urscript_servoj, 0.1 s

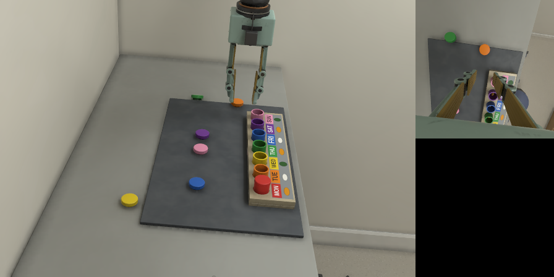R joints 18 40 102 1 39 37, 759 -238 94, -2 2 -100, -83 -55 0, 53. Torso joints 145. Base. Camera 103 904 766, 47 -70 -54, -80 -59 7
servoj([0.3207, 0.7028, 1.7887, 0.0189, 0.6726, 0.6524])
rq_move(178)
set_torso([0.145])
set_base([0.000, 0.000, 0.0000])

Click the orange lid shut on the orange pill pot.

servoj([0.3481, 0.7544, 1.6981, 0.0039, 0.6910, 0.6374])
set_base([0.000, 0.000, -0.0004])
